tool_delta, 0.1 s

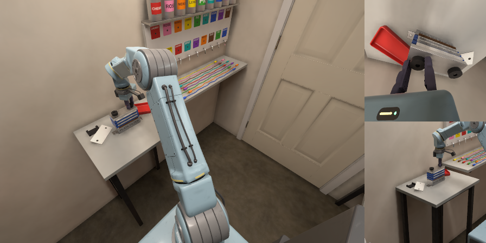R -263 515 644, 1 100 0, -21 0 -98, 28. Base. Camera 636, 0 69 72, 100 0 0

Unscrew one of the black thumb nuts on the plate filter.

R504500499499499447472 B500500500
